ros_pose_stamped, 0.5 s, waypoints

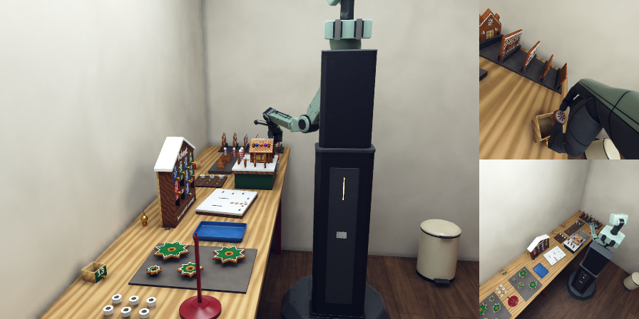R 624 374 940, -1 1 -100, 96 -27 -1, 15, tips 22 32 128, 23 81 130, 8 53 80, -14 50 71. Base. Camera -2010 190 1611, 95 15 -28, 15 -99 -2
pose: {position: {x: 0.6242, y: 0.3745, z: 0.9400}, orientation: {x: -0.798, y: -0.602, z: 0.000, w: 0.005}}
gripper: {position: 0.0154}
thumb: {thumb_x: 0.0219, thumb_y: 0.0322, thumb_z: 0.1282}
index: {index_x: 0.0229, index_y: 0.0807, index_z: 0.1302}
middle: {middle_x: 0.0077, middle_y: 0.0527, middle_z: 0.0801}
ring: {ring_x: -0.0138, ring_y: 0.0503, ring_z: 0.0709}
base: {forward: 0.0000, left: 0.0000, turn_left: 0.000}

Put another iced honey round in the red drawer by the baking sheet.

pose: {position: {x: 0.6263, y: 0.3710, z: 0.9171}, orientation: {x: -0.804, y: -0.594, z: 0.001, w: 0.000}}
gripper: {position: 0.0118}
thumb: {thumb_x: 0.0220, thumb_y: 0.0342, thumb_z: 0.1274}
index: {index_x: 0.0230, index_y: 0.0781, index_z: 0.1294}
middle: {middle_x: 0.0077, middle_y: 0.0527, middle_z: 0.0800}
ring: {ring_x: -0.0138, ring_y: 0.0497, ring_z: 0.0712}
base: {forward: 0.0003, left: 0.0000, turn_left: 0.001}
